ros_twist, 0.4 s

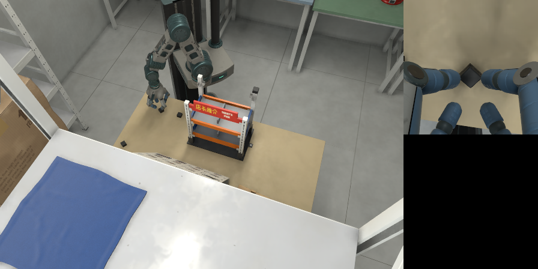R 174 -299 68, 0 0 -100, -98 -21 0, 41, tips 0 -30 157, 30 0 157, 0 30 158, -29 0 158. Base. Camera 1307 -451 1481, -50 17 -85, 39 92 -4

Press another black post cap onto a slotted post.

twist: {linear: {x: 0.002, y: 0.000, z: -0.053}, angular: {x: 0.00, y: 0.00, z: 0.02}}
gripper: {position: 0.042}
thumb: {thumb_x: 0.000, thumb_y: 0.000, thumb_z: 0.000}
index: {index_x: 0.000, index_y: 0.000, index_z: 0.000}
middle: {middle_x: 0.000, middle_y: 0.000, middle_z: 0.000}
ring: {ring_x: 0.000, ring_y: 0.000, ring_z: 0.000}
cmd_vel: {linear: {x: 0.000, y: 0.000}, angular: {z: 0.000}}
